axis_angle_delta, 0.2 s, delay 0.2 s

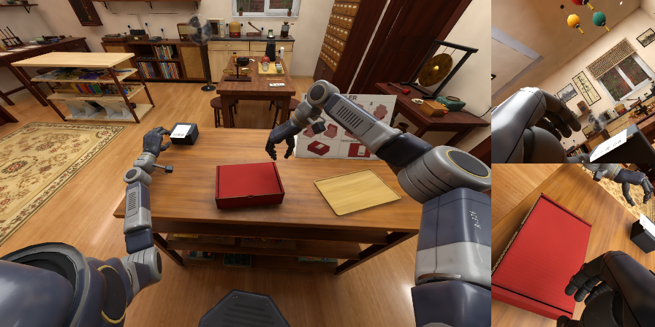R 573 -52 981, 0 -13 -99, -6 99 -13, 26, tips 15 27 124, 21 67 126, 4 67 125, -12 68 122, -28 70 109. L 671 455 934, 89 5 -45, -45 -4 -89, 28, tips 15 -25 125, 21 -68 125, 4 -68 125, -12 -69 122, -28 -71 109. Base. Camera 115 13 1392, 69 10 -71, 14 -99 0

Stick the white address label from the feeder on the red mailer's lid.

right position: 0.0 0.0 0.0; gripper: 2.6; thumb: 0.0 0.0 0.0; index: 0.0 -0.1 0.0; middle: 0.0 0.0 0.0; ring: 0.0 0.0 0.0; little: 0.0 0.0 0.0
left position: 1.9 -0.3 -2.1; gripper: 2.8; index: 0.0 0.0 0.0; middle: 0.1 0.1 0.0; ring: -0.1 0.1 -0.1; little: 0.0 0.0 0.0
base: 0.0 0.0 0.0
